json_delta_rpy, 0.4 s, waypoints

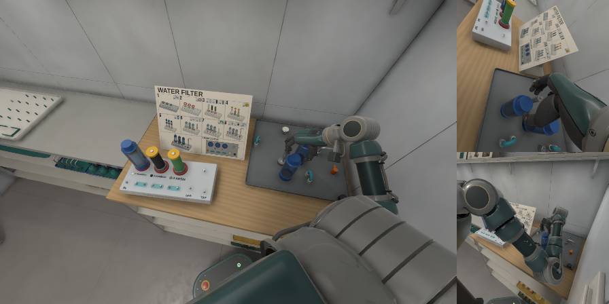R 326 -433 181, 0 -2 -100, 90 44 -1, 52, tips 15 14 124, 23 80 125, 6 80 125, -10 40 66, -21 39 59. Base. Head -27 56. Camera 114 -38 739, 50 -25 -83, -45 -89 0

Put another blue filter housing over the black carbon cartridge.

{"arm": {"position": {"x": 0.3, "y": 1.2, "z": -28.6}, "rotation": {"roll": 0.5, "pitch": -0.2, "yaw": 0.5}, "thumb": {"thumb_x": 0.0, "thumb_y": -0.9, "thumb_z": 0.8}, "index": {"index_x": 0.1, "index_y": 0.0, "index_z": -0.1}, "middle": {"middle_x": 0.0, "middle_y": -0.3, "middle_z": 0.0}, "ring": {"ring_x": -0.1, "ring_y": 0.0, "ring_z": 0.1}, "little": {"little_x": 0.2, "little_y": -0.1, "little_z": -0.1}}, "head": {"pan": 0.1, "tilt": 0.0}}
